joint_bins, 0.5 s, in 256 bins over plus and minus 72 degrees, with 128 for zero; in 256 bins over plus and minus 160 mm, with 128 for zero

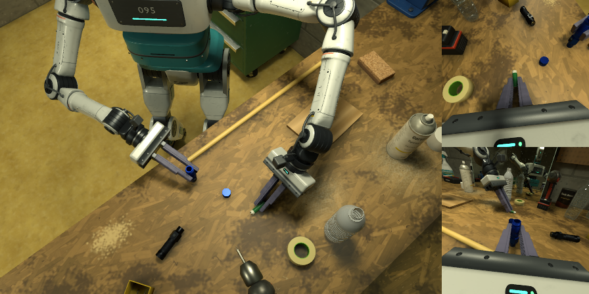R joints 46 18 -60 98 -128 32 -3, 531 152 57, 42 86 -29, 90 -44 0, 21. L joints -59 122 34 81 -35 39 -55, 591 357 17, 42 -42 -80, -71 -71 0, 13. Torso joints 343. Camera 856 328 934, -42 -10 -90, -11 99 -6

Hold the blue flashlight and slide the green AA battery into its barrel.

128 128 128 128 128 128 128 0 142 128 123 132 128 133 142 0 128
